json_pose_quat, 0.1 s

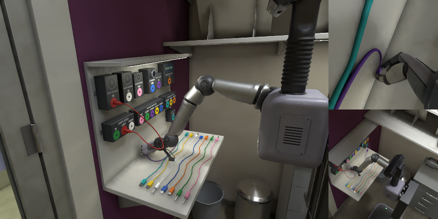R 647 -114 10, 54 -57 -62, 73 68 0, 5, tips 12 26 104, 13 52 105, 5 37 60, -8 34 54. Base. Camera 143 675 534, 42 -86 -30, -90 -43 -4
{"arm": {"position": [0.647, -0.114, 0.010], "rotation": [0.403, 0.358, 0.824, -0.173], "gripper": 0.005, "thumb": [0.012, 0.026, 0.104], "index": [0.013, 0.052, 0.105], "middle": [0.005, 0.037, 0.060], "ring": [-0.008, 0.034, 0.054]}, "base": [0.000, 0.000, 0.000]}

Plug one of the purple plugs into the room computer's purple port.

{"arm": {"position": [0.648, -0.114, 0.019], "gripper": 0.000, "thumb": [0.013, 0.038, 0.101], "index": [0.015, 0.042, 0.102], "middle": [0.005, 0.037, 0.058], "ring": [-0.008, 0.034, 0.052]}, "base": [0.000, 0.000, 0.001]}
